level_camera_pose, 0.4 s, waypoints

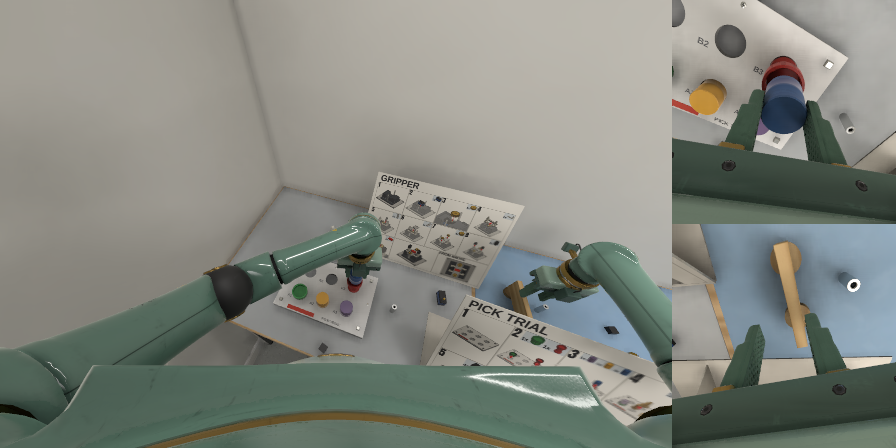R 557 624 220, -2 100 2, 98 2 -21, 40. L 60 611 278, 0 100 0, 100 0 -8, 37. Base. Head 0 53. Camera 737, 0 80 60, 100 0 0
R639656305498600502598502479040 L515653320500600500600500492037 B500500500 E500500

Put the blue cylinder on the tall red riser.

R643661305499600501598502478040 L515653320500600500600500492027 E501500
